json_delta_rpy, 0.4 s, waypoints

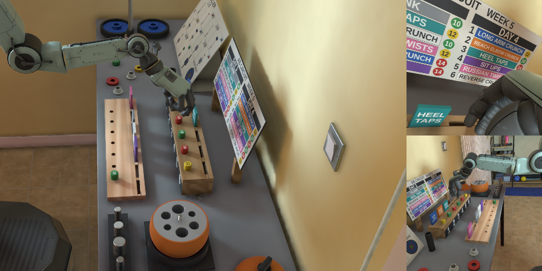R 705 66 162, 11 4 -99, 90 -43 8, 25, tips 20 34 149, 30 79 149, 8 78 150, -14 48 80. Base. Camera 695 -1397 1254, 5 77 -63, 100 0 8

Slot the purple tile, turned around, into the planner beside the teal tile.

{"arm": {"position": {"x": -26.0, "y": -21.1, "z": -7.7}, "rotation": {"roll": 5.8, "pitch": -1.0, "yaw": -29.3}, "thumb": {"thumb_x": 0.2, "thumb_y": 0.0, "thumb_z": 0.0}, "middle": {"middle_x": 0.0, "middle_y": -0.1, "middle_z": 0.1}, "ring": {"ring_x": 0.0, "ring_y": 0.0, "ring_z": 0.1}}, "base": {"forward": -0.1, "left": 0.0, "turn_left": 0.0}}
